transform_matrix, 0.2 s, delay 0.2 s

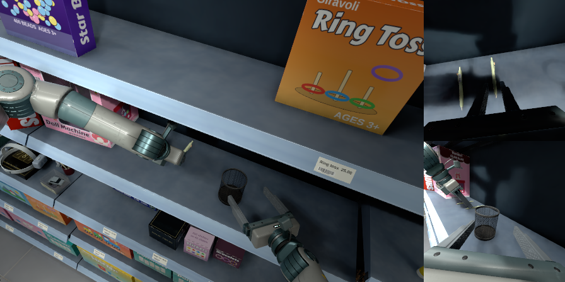R 683 -360 72, 71 66 -26, 68 -73 0, 111. L 755 -69 27, 62 -1 -78, -1 -100 0, 33. Camera 171 -382 752, 69 23 -69, 40 -91 11
right matrix: 0.189 0.683 0.705 0.683 0.180 -0.730 0.659 -0.360 0.965 0.002 -0.261 0.072; gripper: 0.111
left matrix: 0.783 -0.015 0.621 0.755 -0.012 -1.000 -0.008 -0.069 0.621 -0.002 -0.783 0.027; gripper: 0.033

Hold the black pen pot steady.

right matrix: 0.186 0.705 0.684 0.700 0.184 -0.709 0.681 -0.304 0.965 0.000 -0.261 0.058
left matrix: 0.789 -0.017 0.615 0.758 -0.017 -1.000 -0.007 -0.069 0.615 -0.005 -0.789 0.020; gripper: 0.000
